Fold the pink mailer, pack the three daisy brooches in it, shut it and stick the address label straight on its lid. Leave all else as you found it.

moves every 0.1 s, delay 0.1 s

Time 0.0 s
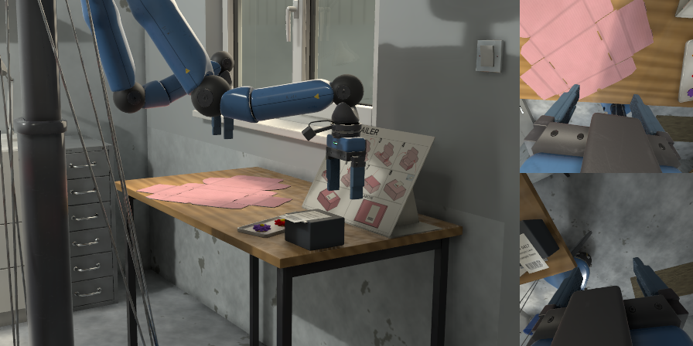C510 R547592680500600500540500409094e471538703 L470584863500600500540500408094e402549827

hold
B502503505
B507512517
B513523533
B518534548
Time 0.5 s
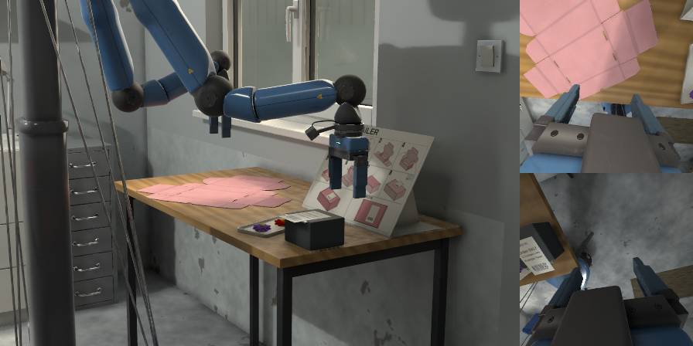C510 R552593692500600501545501411094e474538714 L465583871500600501545501411094e399549834

B522542559
B524547565
B524548567
B522545564
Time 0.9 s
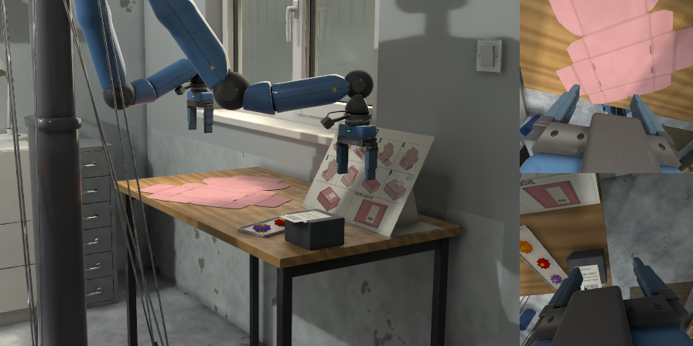C510 R562592751500600500562500421094e482538754 L443585910500600500561500421094e385549858

R498499496 L498497496 B520539557
B516532546
B511521531
B505510515
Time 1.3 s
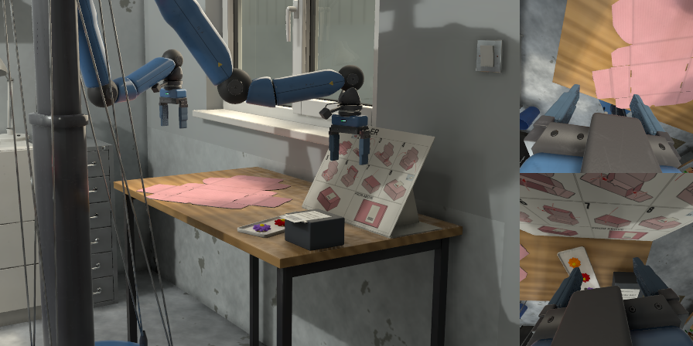C510 R562592789500600499571500430094e483538780 L422584931500600500571500430094e374549871

hold
hold
hold
hold
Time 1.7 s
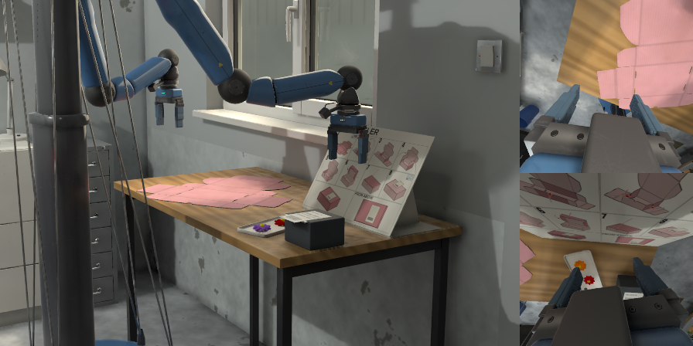C510 R562592792500600500572500431094e482538785 L420584932500600500572500431094e371549873

hold
hold
hold
hold
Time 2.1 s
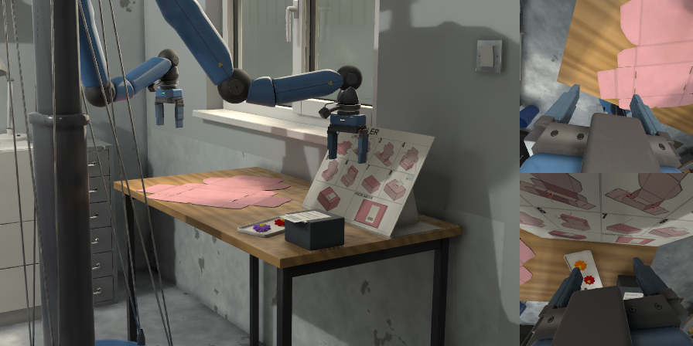C510 R562592793500600500573500431094e482538785 L420584933500600500572500431094e371549873

hold
R490505508500499500460 L500505494500499500460
R479509519500498500460 L500512490500498500460
R471512527500497500460 L500517486500497500460
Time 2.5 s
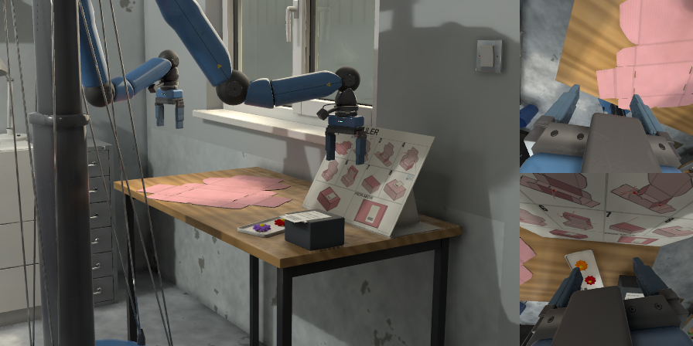C510 R558594796500600500574500432087e478540786 L420587930500600500573500432094e370550871

R467514531500496500460 L499519484500496499500
R464517532501496501460 L500520482500496499460
R464517532501496501460 L501520481499496499460
R464517532501496501460 L501520480499496499460
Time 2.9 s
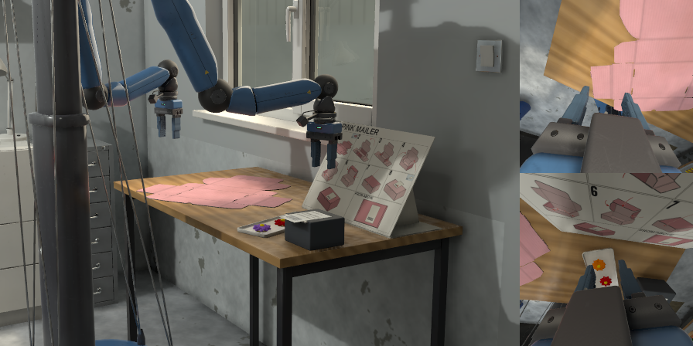C510 R542601810499600500577501437030e466546789 L420595922501600500577499436047e366551865

R463518533501496501470 L501521480500496500460
R463517534501496500500 L500521481500496500468
R463517533500496500500 L500520482500497499500
R464517533500497501500 L500521482500497499500
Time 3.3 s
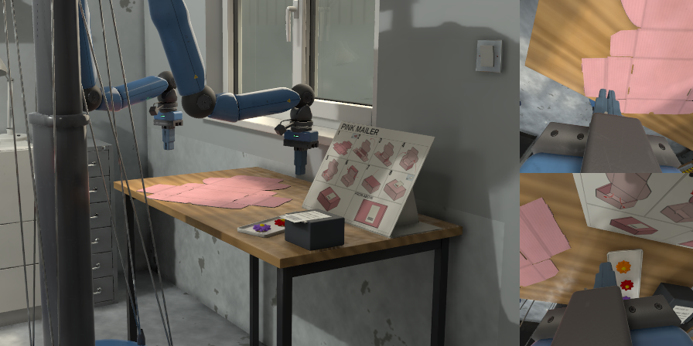C510 R526609825499600501581501442000e454549790 L421605914501600500581499441000e361552860

R463517533501497501500 L501521481499496499500
R464517533501496501500 L501521481499496499500
R464517533501496501500 L501520481500496499500
R464517533501496500500 L501521481500496500500
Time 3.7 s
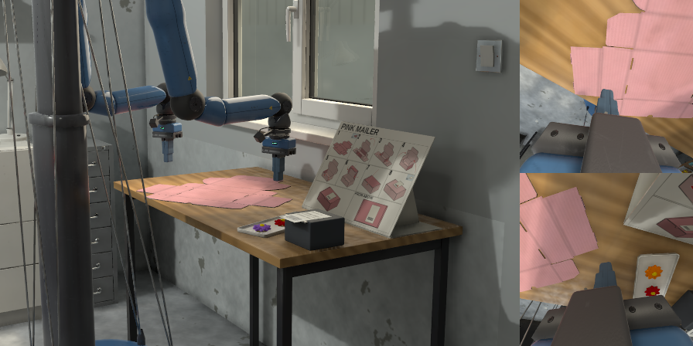C510 R512616838498600501584502445000e449550791 L421613906502600499584498445000e358552857

R463517533501496500500 L501520482500496500500
R464516533501496501500 L500520482499496499500
R466516531501496501500 L500520483499496499500
R473516525501497501500 L500519486
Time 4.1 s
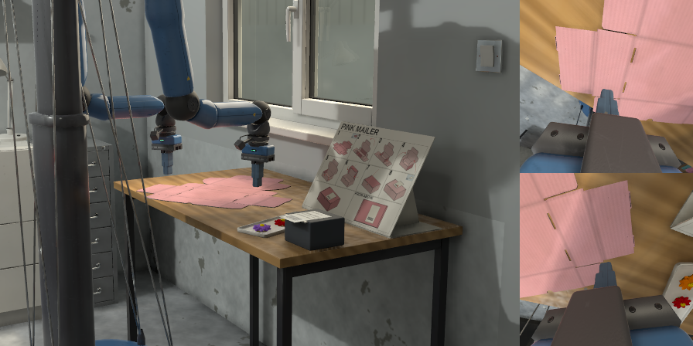C510 R496623852498600501587503451000e445551792 L421622898503600499587497451000e355552855

R481517518501498501500 L500519489500498500500
R490518511 L500519494
R495519505 L500519497
R498519502 L501519499500500499500
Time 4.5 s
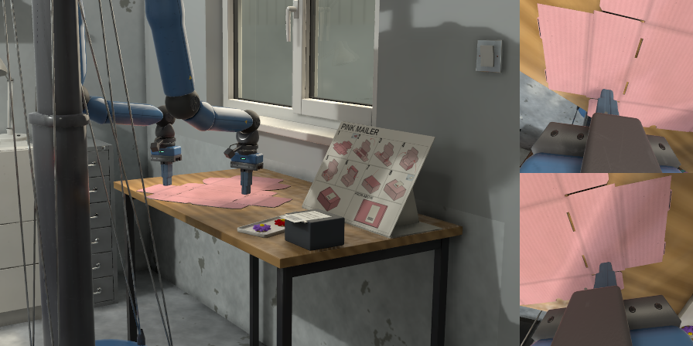C510 R488631859497600501588504453000e445550796 L422631894502600499588497453000e354552854

R500518501 L500518500
R500511500 L500511500
hold
hold
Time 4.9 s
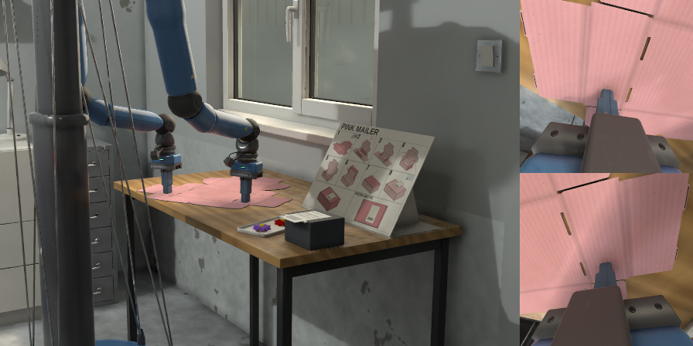C510 R488637859497600502588504453000e446550798 L422637894503600499588497453000e356552855

R496502496500503500500 L501502504500503500500
R493503493500506500500 L503503509500507500500
R488504490500510500500 L504504514500510500500
R484504488499512501500 L505505517500512500500
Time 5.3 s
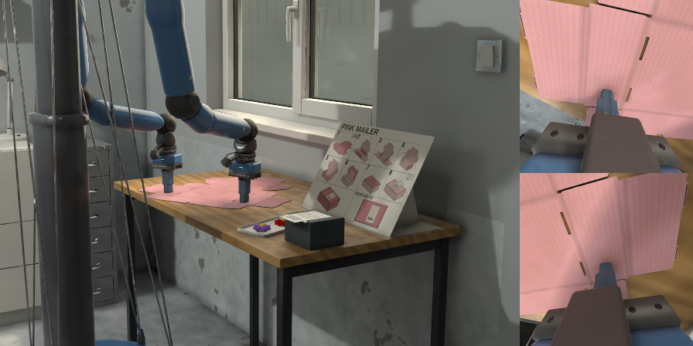C510 R486637858498600503585503447000e445550796 L422637896503600498585497447000e357552856

R483505488499513501500 L506505518500513500500
R485505490500512501500 L506505517500512500500
R487505491499510501500 L506505515500510500500
R491504494499507501500 L504504511500507500500
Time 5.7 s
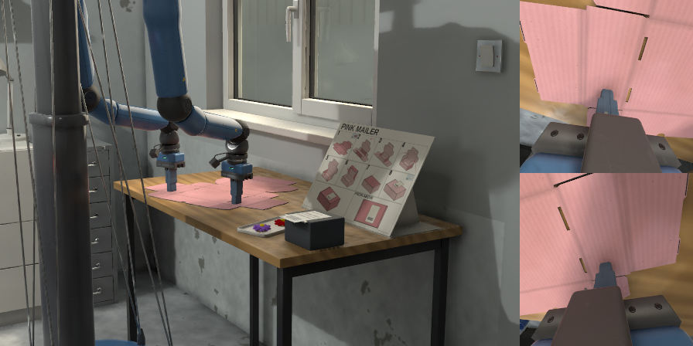C510 R480637853498600504574504433000e440551790 L424637903502600498574497433000e362552859

R494497496 L502497507
R496489495 L499490504
R499486487 L488486500
R500489476 L475488498
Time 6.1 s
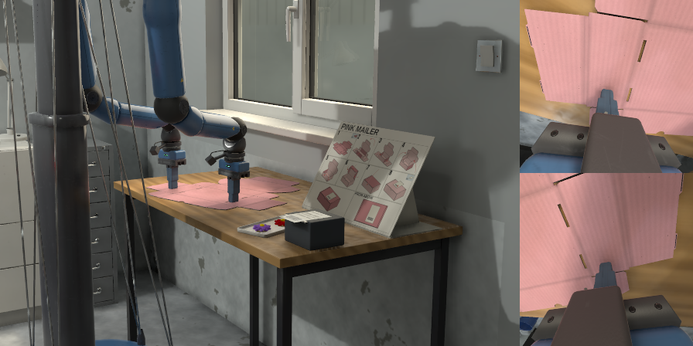C510 R479634850498600503571503430000e437552785 L423633905502600498571497430000e361552859

R499494468 L467494497
R499498466500499500500 L465498497500499500500
R500500470 L468500498
R501501477 L475501499
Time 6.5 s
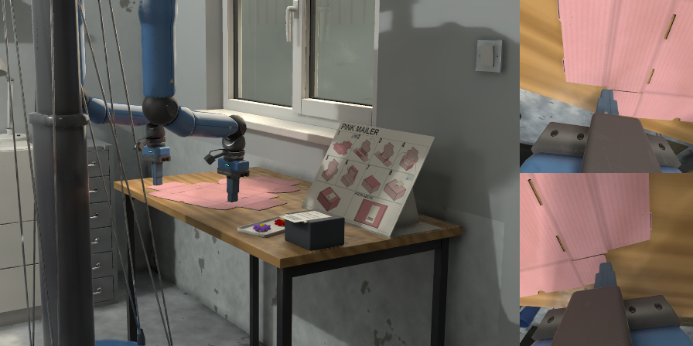C510 R478632838497600503572504430000e431552778 L410632904503600497572496430000e354552853

R500501487 L487501500
hold
L500500500
hold
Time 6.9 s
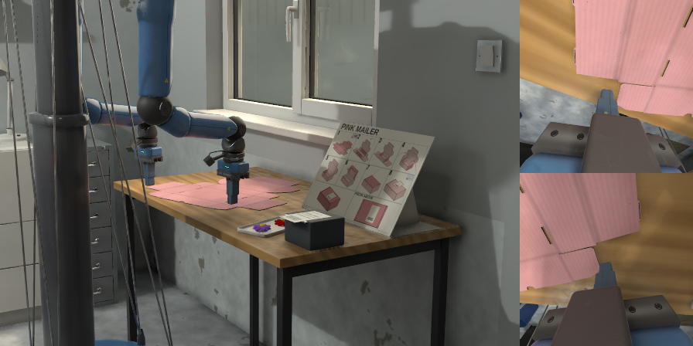C510 R478632833498600503572504430000e428552774 L405632904503600498572496430000e351552849

R501501500500499500500 L500501499
R506504503500497500500 L500505496500497500500
R509508506500496500500 L500509493500495500500
R507512506 L501513493
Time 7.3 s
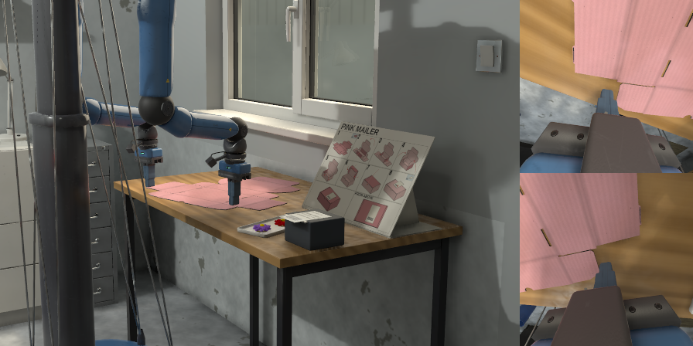C510 R481634834497600503574504433000e430552777 L405634902502600498574497433000e350552849

R502514505500499500500 L502514495500499500500
R495510506 L506509494
R492503507 L508503493
R493498506 L507499494
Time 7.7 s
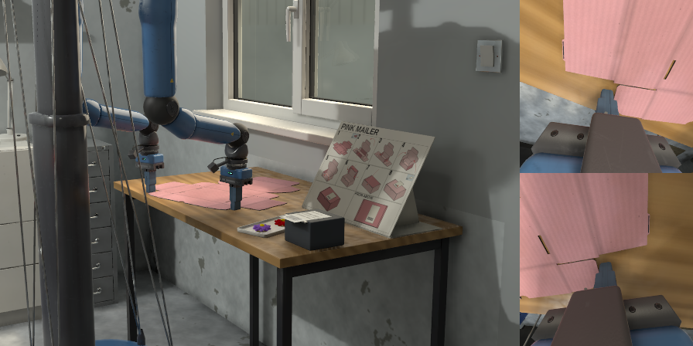C510 R480638836498600502575503434000e432552778 L407637900502600498575497434000e350552850

R496495503 L504495496
R498491503501500502500 L504491498499500498500
R497489503502500502500 L504489497498500497500
R495486504503500503500 L504487496
